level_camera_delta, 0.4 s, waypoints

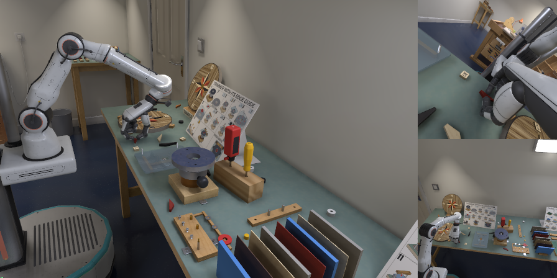R -327 607 1301, -8 100 -4, -86 -9 -50, 0, tips 24 49 155, 26 80 157, 9 62 100, -14 58 89, -31 56 81. Base. Camera 1434, 2 41 91, 100 -4 0

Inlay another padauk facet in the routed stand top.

R500493501500500500501t500502499i500498499m500500500r500500499l500500499 B500500500
